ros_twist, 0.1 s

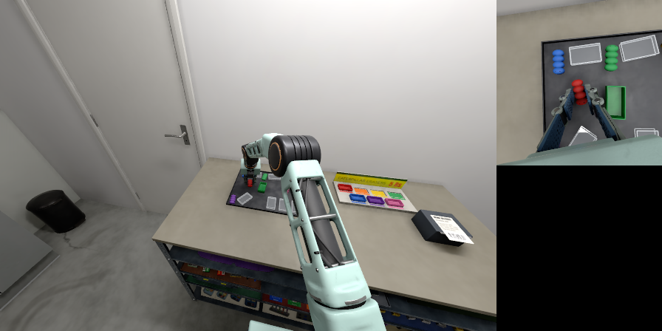R 697 271 31, 34 7 -94, 18 -98 -1, 27. Base. Camera 6 151 666, 79 15 -60, 18 -98 0

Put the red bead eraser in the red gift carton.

twist: {linear: {x: 0.000, y: 0.000, z: 0.004}, angular: {x: 0.00, y: 0.00, z: 0.00}}
gripper: {position: 0.022}
cmd_vel: {linear: {x: 0.000, y: 0.000}, angular: {z: 0.00}}
